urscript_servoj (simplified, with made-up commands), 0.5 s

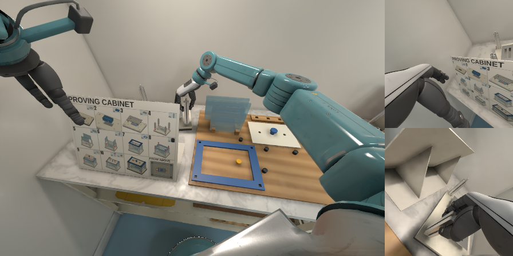R joints 93 32 -81 57 111 -68 -52, 630 -186 138, 0 0 -100, 33 95 0, 19, tips 15 28 124, 25 61 126, 6 63 125. L joints 150 27 -111 112 99 -93 110, 458 140 343, 0 0 -100, -82 -57 0, 96, tips 15 12 123, 21 -106 124, 4 -106 125. Torso joints 272. Base. Head -22 46. Camera 157 -30 508, 65 -26 -72, -37 -93 0
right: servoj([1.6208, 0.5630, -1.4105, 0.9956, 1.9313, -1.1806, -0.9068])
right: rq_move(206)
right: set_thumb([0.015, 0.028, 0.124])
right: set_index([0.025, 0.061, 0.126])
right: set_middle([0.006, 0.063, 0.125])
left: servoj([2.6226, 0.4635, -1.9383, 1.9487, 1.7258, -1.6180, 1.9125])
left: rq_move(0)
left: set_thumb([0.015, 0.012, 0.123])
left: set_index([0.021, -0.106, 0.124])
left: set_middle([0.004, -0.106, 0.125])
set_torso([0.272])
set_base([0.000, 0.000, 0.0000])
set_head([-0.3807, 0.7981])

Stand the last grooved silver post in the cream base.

right: servoj([1.5971, 0.5497, -1.4053, 0.9699, 1.9259, -1.1692, -0.9311])
right: rq_move(244)
right: set_thumb([0.018, 0.044, 0.120])
right: set_index([0.023, 0.051, 0.122])
right: set_middle([0.006, 0.057, 0.123])
